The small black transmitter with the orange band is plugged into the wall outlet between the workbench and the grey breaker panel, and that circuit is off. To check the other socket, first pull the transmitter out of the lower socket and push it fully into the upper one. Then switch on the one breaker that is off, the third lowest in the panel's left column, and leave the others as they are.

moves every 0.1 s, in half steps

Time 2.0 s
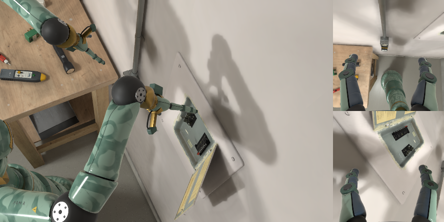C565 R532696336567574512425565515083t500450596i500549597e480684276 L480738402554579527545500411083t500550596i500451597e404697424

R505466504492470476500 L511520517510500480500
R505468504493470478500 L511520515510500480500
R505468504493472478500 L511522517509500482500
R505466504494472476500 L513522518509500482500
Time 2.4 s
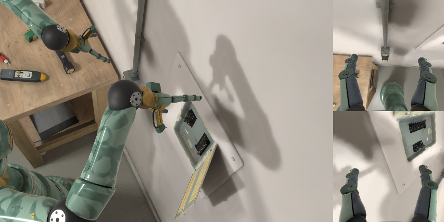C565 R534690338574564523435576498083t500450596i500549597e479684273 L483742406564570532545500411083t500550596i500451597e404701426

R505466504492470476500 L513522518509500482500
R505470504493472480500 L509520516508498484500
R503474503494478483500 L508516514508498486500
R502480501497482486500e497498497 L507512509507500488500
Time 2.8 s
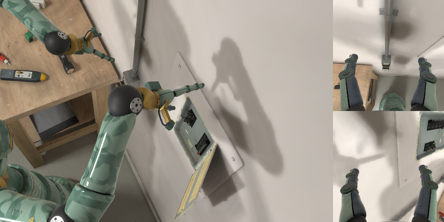C565 R536683339577552536451585480083t500450596i500549597e479685270 L487747410572559537546500411083t500550596i500451597e404706427

R500484500497488490500 L504508506504500491500
R498490499498494493500 L499504502
hold
hold
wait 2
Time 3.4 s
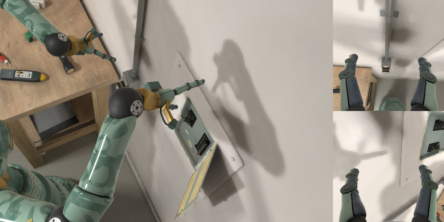C565 R536681339577550539456587478083t500450596i500549597e478685269 L487748411574556538546500411083t500550596i500451597e404708427

hold
R493498497 L494498498
hold
hold
hold
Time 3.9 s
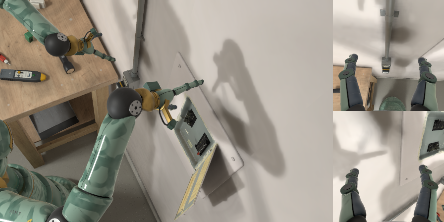C565 R536681339577550539456587478083t500450596i500549597e478685269 L487748410574556538546500411083t500550596i500451597e404708427

hold
R499500497
R497506497e507516505 L498506499e502516501
R496516499e511530506 L496516499e500536504
R496524499e510538508 L496524499e500548504
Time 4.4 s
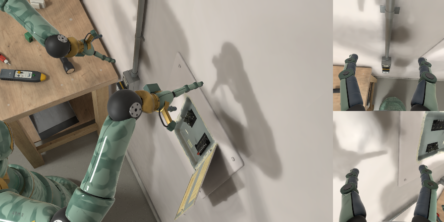C565 R536683339577550539456587478083t500450596i500549597e479688269 L487750410574556538546500411083t500550596i500451597e403711428

R496530499e510544508 L498530499e501552503
R496536499e510550508 L498536499e501560503
R496544499e509554505 L497544497e501564503
R497550497e509556504 L497550497e501566503
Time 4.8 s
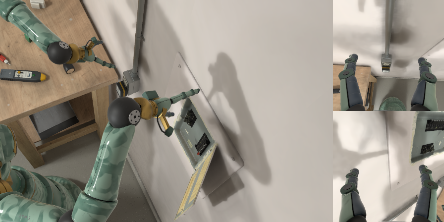C565 R536693339577550539456587478083t500450596i500549597e481699270 L487760410574556538546500411083t500550596i500451597e403724429

R497552497e509556504 L498550499e501564503
R498546499e509552505 L498546499e502560501
R498538499e506546507 L496538499e502552501
R496536499e504544506 L496536499e502548501
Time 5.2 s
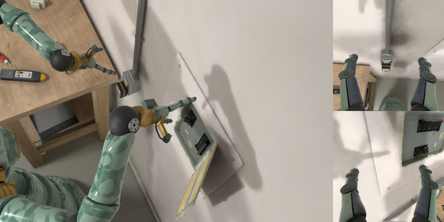C565 R536703339577550539456587478083t500450596i500549597e482710270 L487770410574556538546500411083t500550596i500451597e403737429

R496540499e506548507 L496540499e502550501
R496542499e506548507 L498542499e502552501
R496542499e507548505 L499542497e502554501
R496536499e504544506 L499536497e502548501
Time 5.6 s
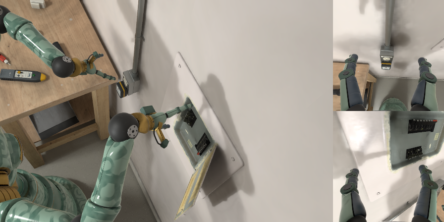C565 R536713339577550539456587478083t500450596i500549597e483721270 L487779410574556538546500411083t500550596i500451597e403749429

R498536499e504544506 L498536499e502546501
R498538499e506546507 L496538499e502548501
R496538499e504544506 L496536499e502548501
R497540497e504546506 L498540499e502550501
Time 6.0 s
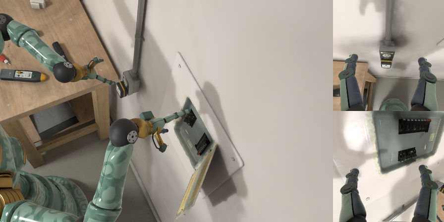C565 R536722339577550539456587478083t500450596i500549597e484730270 L487788411574556538546500411083t500550596i500451597e403759430

R497542497e506550507 L498542499e502552501
R496542499e506550507 L499542497e502554501
R498542499e506548507 L499542497e502554501
R498542499e506548507 L496542499e502552501
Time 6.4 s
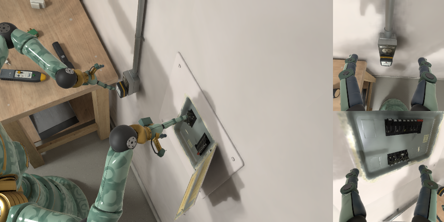C565 R536732339577550539456587478083t500450596i500549597e485741271 L487798410574556538546500411083t500550596i500451597e403771430

R496540499e506548507 L496540499e502550501
R496542499e507548505 L498542499e502552501
R499538497e507544505 L498538499e504548500
R499534497e504540506 L499534497e504544501
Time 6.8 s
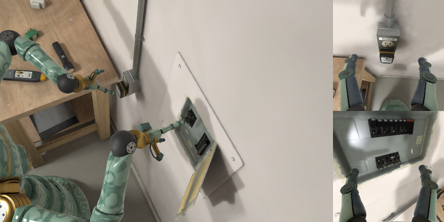C565 R536739339577550539456587478083t500450596i500549597e486752271 L487806411574556538546500411083t500550596i500451597e403782430

R496538499e506546507 L499538497e504550501
R496540499e506548507 L496538499e502552501
R496540499e506548507 L496540499e502554501
R496538499e508550507 L498540499e504556500
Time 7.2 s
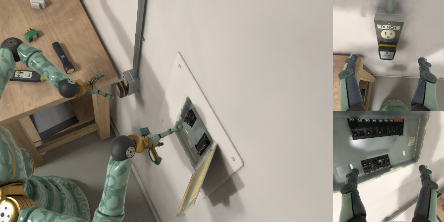C565 R536750339577550539456587478083t500450596i500549597e487762272 L487816410574556538546500411083t500550596i500451597e403793430

R496536499e507546509 L498536499e504552500
R496530499e507542511 L498530499e504548501
R496522499e507536511 L498520499e504540500
R499514497e505524508 L497512497e503530499
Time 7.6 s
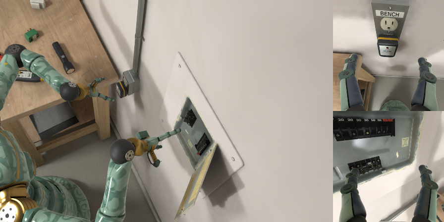C565 R536756339577550539456587477083t500450596i500549597e488771273 L487822411574556538546500411083t500550596i500451597e404803430

Re504512506 L497506497e503518499
R496500499 Le503508499
hold
hold
L521514512t500498500i500504500
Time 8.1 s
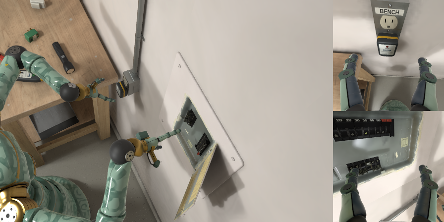C565 R536756339577550539456587478083t500450596i500549597e489773274 L487822410574556538546500411083t500550596i500451597e404806430

L542530524501502498500t500488500i500512500
L548534527t500488500i500512500
L543530523t500489500i500511500
L532522516502500501500t500493500i500511500
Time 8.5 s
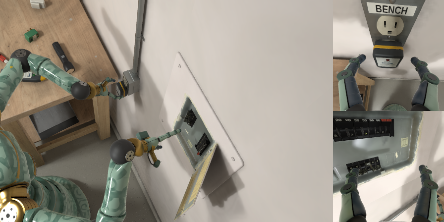C565 R536756339577550539456587478083t500450596i500549597e489773274 L496829415574556537545500411066t500539597i500462597e408809428

L520516510t500494500i500511500
Lt500495500i500511500
L500500500t500495500i500510500
Lt500494500i500499500
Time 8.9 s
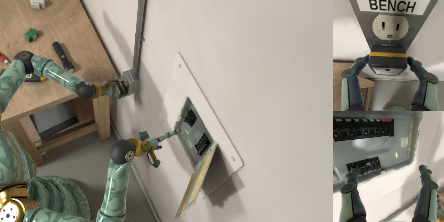C565 R536756339577550539456587478083t500450596i500549597e489773274 L500831418574556538545501411047t500531597i500473597e410810428

Lt500493500
Lt500492499i500498499
Lt500497499i500513498
Lt500483495i500533488
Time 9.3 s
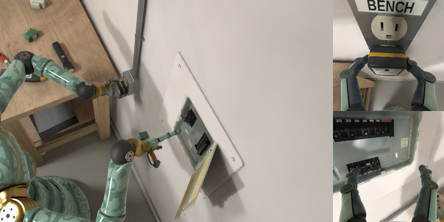C565 R536756339577550539456587478083t500450596i500549597e489773274 L500831417574556538545501411043t500525597i500471597e410810427

Lt500471488i500545474
Lt500468485i500545471
Lt500465482i500546469
hold
L491498495
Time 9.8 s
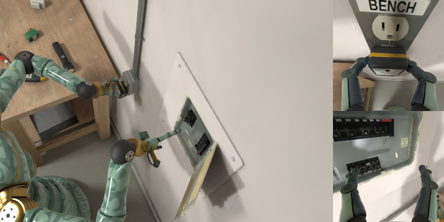C565 R536756339577550539456587478083t500450596i500549597e489773274 L500832417574556538545501411039t500524596i500474596e410810427

L486498492
L482498491
L478498490
L475498486
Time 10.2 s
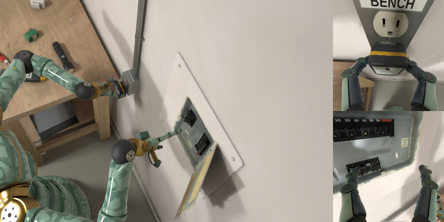C565 R536756339577550539456587478083t500450596i500549597e489773273 L498832417574555538545501411039t500524596i500474596e409810428

L473498486
L475498488
L482498491
L488492493
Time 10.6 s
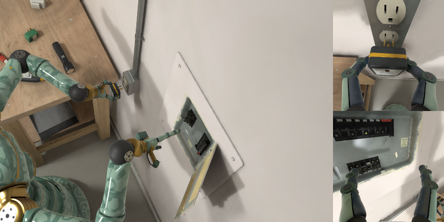C565 R536756339577550539456587478083t500450596i500549597e489773273 L493831414574556538545501411039t500524596i500474596e406810429

L489484494
L491470495
L494462498
L500464500
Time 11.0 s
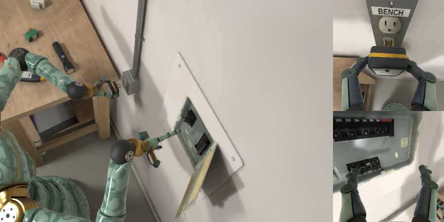C565 R536756339577550539456587478083t500450596i500549597e489773274 L492826414574556538545501411039t500524596i500474596e406808429

L504470501
L506482502
L507492503
L506496502
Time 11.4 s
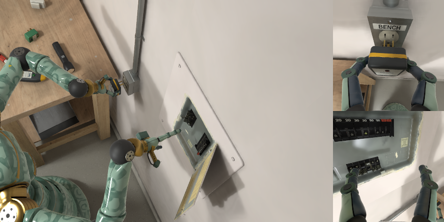C565 R536756339577550539456587478083t500450596i500549597e489773274 L494822415574556538545501411039t500524596i500474596e407806429

hold
hold
hold
L500498500
L501500503
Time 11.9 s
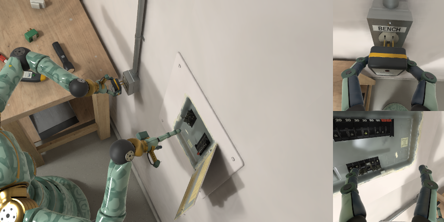C565 R536756339577550539456587478083t500450596i500549597e489773274 L495822415574556538545501411039t500524596i500474596e408806429

L505498504
L509498504
L509498504
L505498504
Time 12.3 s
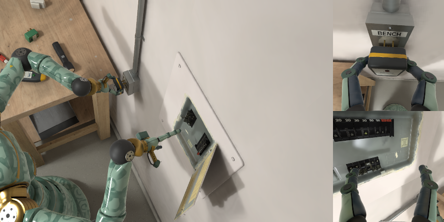C565 R536756339577550539456587478083t500450596i500549597e489773274 L497822416574556538545501411039t500524596i500474596e409806429

L502498501t500467484i500546468
hold
hold
L506500502
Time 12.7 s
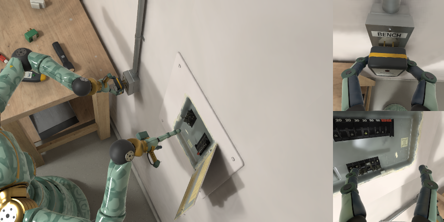C565 R536756339577550539456587478083t500450596i500549597e489773274 L497822416574556538545501411039t500524596i500474596e409806428

L512498507
L516498508
L516498508
L518498509
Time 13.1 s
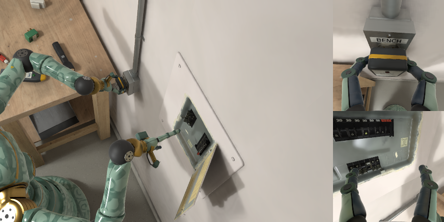C565 R535756339578550539456587478083t500450596i500549597e489773274 L499822417574556538545501411039t500524596i500474596e411806428

L520498510
L520498510
L516498508
L515498510
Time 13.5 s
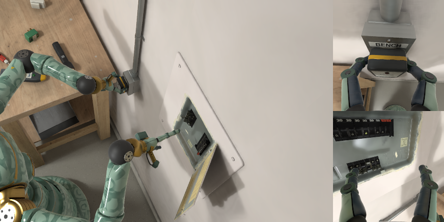C565 R535756339578549539456587478083t500450596i500549597e489773274 L501822418574556537545501411039t500524595i500474596e413806427

hold
L511500506
L505500504
L501500503
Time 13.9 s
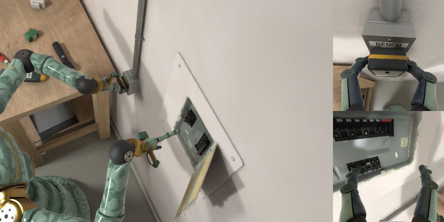C565 R536756339577550539456587478083t500450596i500549597e489773274 L500822418574556537545501411039t500524595i500474596e412806427

L500498500
L500498500
hold
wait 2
L498498499t500474490i500540480
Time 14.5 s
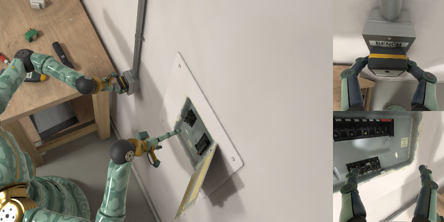C565 R536756339577550539456587478083t500450596i500549597e489773274 L500822418574556538545501411039t500524595i500474596e412806428

L496498499t500490498i500516497
L494498498t500501500i500499500
L491494496t500503500i500497500
L478484490t500504500i500496500
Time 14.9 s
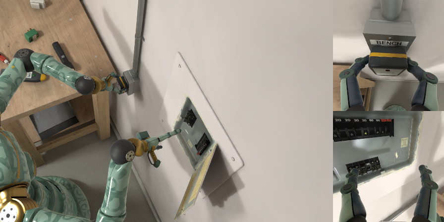C565 R536756339577550539456587478083t500450596i500549597e489773274 L500822418574556538545501411044t500527596i500472596e411806428

L464472482t500516500i500484500
L450464475t500523500i500479500e477478510
L444458472t500518500i500483500
L448462474
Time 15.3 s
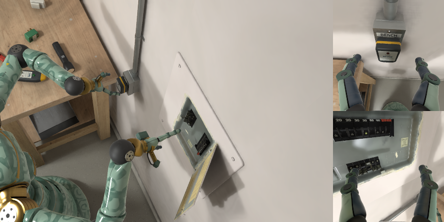C565 R536756339577550539456587478083t500450596i500549597e489773274 L492815413574555538545501411079t500545596i500455597e406802430

L455468479
L469476486
L482486491
L491492495
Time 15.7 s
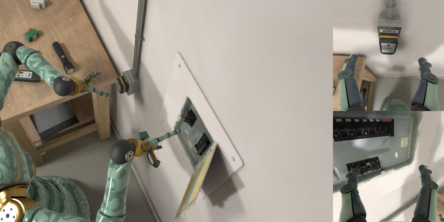C565 R536756339577550539456587478083t500450596i500549597e489773274 L483809409574556538545501411083t500550596i500451596e403800431

hold
hold
R518510509
R538520519499500502500
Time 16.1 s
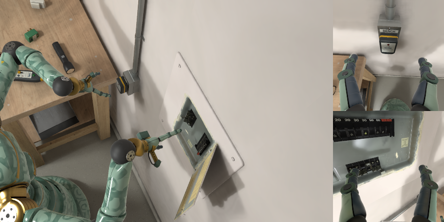C565 R538757340578550539456587478083t500450596i500549597e489773275 L483809409574556538545501411083t500550596i500451596e403800431

R541524522
R534522517
R523516513
R515512512
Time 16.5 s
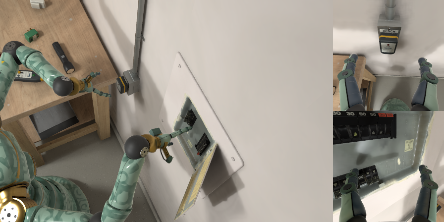C565 R545762344577551539455586477083t500450596i500549597e491775279 L483809409574556538545501411083t500550596i500451596e403800431

R504506512
R494502511
R489500511
R487498512
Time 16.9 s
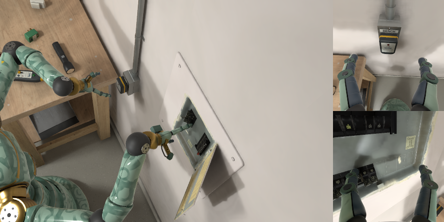C565 R546763347577551539455586478083t500450596i500549597e491775281 L483809409574556538545501411083t500550596i500451596e403800431

R484498513
R483498517
R480496520
R479496522
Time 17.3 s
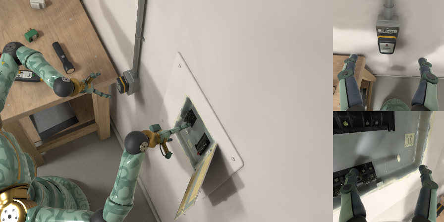C565 R545763348577551538454586479083t500450596i500549597e491775282 L484809408574556538545501411083t500550596i500451596e403800431

hold
R492498510 L497500501
hold
R498500499
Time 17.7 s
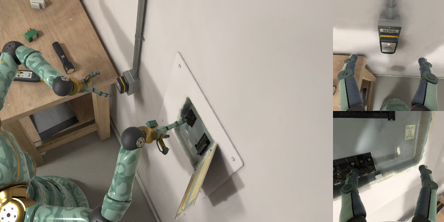C565 R543763351577550539455586478083t500451597i500549597e491775283 L483809409574556538545501411083t500550596i500451596e403800431

R496500499 L498498499
R486498492
R472496483
R459492472
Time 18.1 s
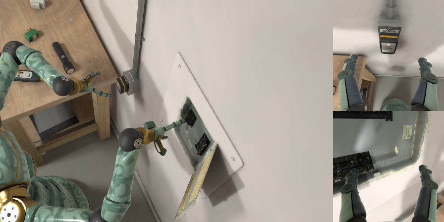C565 R540763349577550539455586477083t500450596i500549597e491775281 L483809409574556538545501411083t500550596i500451596e403800431

R450492464
R450492464
R454494468
R464496476
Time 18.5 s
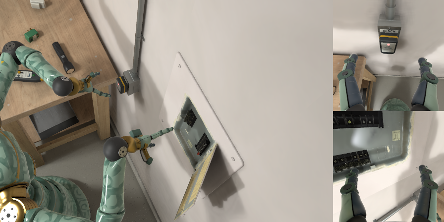C565 R530762342577550539455586477083t500450596i500549597e489775273 L483809409574556538545501411083t500550596i500451596e403800431

R475496482
R485496490
R493498495
hold
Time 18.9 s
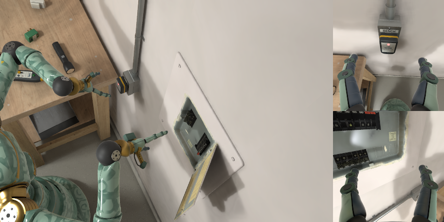C565 R527761340577551539455586477083t500450596i500549597e489775271 L483809409574556538545501411083t500550596i500451596e403800431

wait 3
R498496499
L499498497
hold
hold
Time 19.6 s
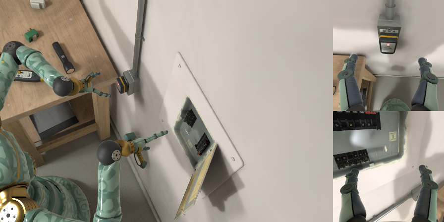C565 R527761340577551539455586477083t500450596i500549597e489775271 L483809409574556538545501411083t500550596i500451596e403800431

hold
hold
hold
hold
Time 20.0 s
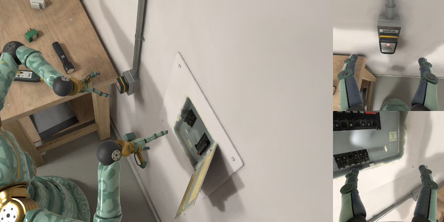C565 R527761340577551539455586477083t500450596i500549597e489775271 L483809409574556538545501411083t500550596i500451596e403800431

hold
hold
hold
hold
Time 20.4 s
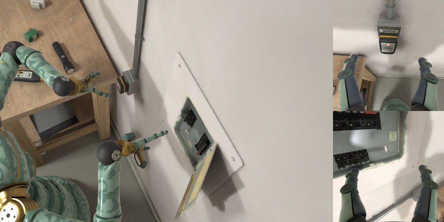C565 R527761340577551539455586477083t500450596i500549597e489775271 L483809409574556538545501411083t500550596i500451596e403800431

done
